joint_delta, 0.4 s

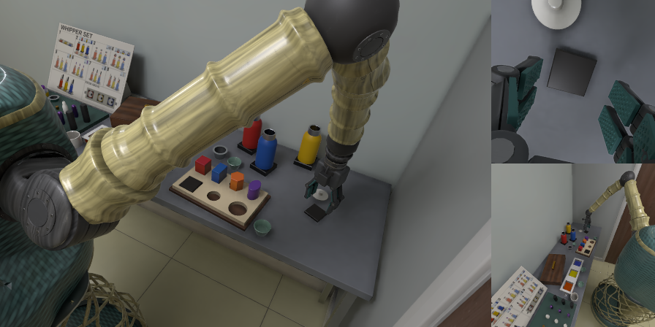R joints 150 37 -14 108 -40 -37 18, 625 -563 72, 1 0 -100, -30 -95 0, 72. Torso joints 635. Base. Camera -137 -627 765, 71 32 -63, 48 -87 10

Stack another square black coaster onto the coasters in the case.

R497498499499500505502500 B500500500
